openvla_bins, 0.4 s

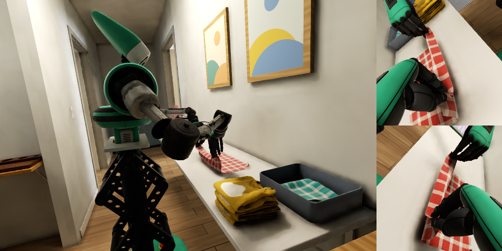R 132 145 927, 10 98 14, -23 -12 97, 0, tips 16 41 125, 22 52 126, 5 49 126, -13 47 121, -28 49 109. L 60 115 1157, 10 98 16, -36 -11 92, 0, tips 15 -41 125, 21 -53 126, 5 -49 127, -13 -47 122, -28 -49 109. Base. Camera 408, -9 -98 -16

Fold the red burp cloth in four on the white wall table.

102 159 124 128 128 128 0 128 128 128 128 128 128 128 128 128 128 128 128 128 128 128 102 158 124 128 128 128 0 128 128 128 128 128 128 128 128 128 128 128 128 128 128 128 128 128 128
